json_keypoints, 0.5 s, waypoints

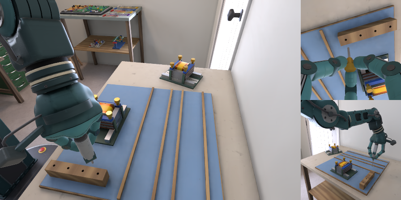R 650 -118 164, -10 9 -99, -74 66 14, 12, tips 0 -15 151, 12 7 151, -12 7 151. Base. Camera 839 -286 455, -21 74 -64, 97 25 -3
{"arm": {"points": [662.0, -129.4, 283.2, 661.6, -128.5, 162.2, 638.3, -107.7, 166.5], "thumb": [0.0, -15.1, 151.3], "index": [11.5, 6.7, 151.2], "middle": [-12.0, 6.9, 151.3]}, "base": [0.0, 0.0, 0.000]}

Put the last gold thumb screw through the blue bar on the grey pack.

{"arm": {"points": [662.1, -129.5, 347.3, 657.6, -124.8, 227.0, 642.6, -111.5, 229.8], "thumb": [0.0, 3.9, 140.3], "index": [-12.5, -8.3, 133.2], "middle": [11.9, -8.0, 133.4]}, "base": [-0.1, 0.0, 0.000]}
